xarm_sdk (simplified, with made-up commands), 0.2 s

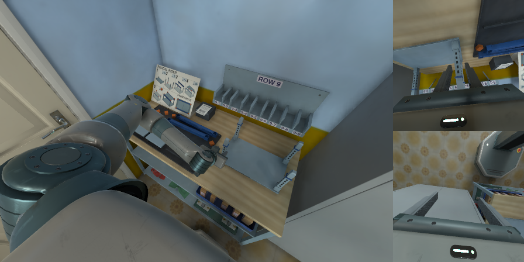R 360 -496 1041, 0 0 -100, 0 100 0, 128. L 550 178 919, 76 -2 -65, 3 100 1, 40. Base. Head 34 49. Camera 118 42 1576, 54 37 -75, 56 -83 0
right.set_servo_cartesian([360.0, -495.7, 1041.1, 179.8, -0.1, 180.0])
right.set_gripper_position(850)
left.set_servo_cartesian([549.5, 178.3, 919.3, 179.5, 49.1, 177.9])
left.set_gripper_position(267)
base.move(0.0, 0.0, 0.0)
head.move(34.4, 48.7)

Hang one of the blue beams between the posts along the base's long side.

right.set_servo_cartesian([360.1, -495.6, 1041.1, 179.9, 0.0, 180.0])
left.set_servo_cartesian([559.9, 202.3, 922.1, 175.5, 45.3, 167.9])
head.move(34.3, 48.7)
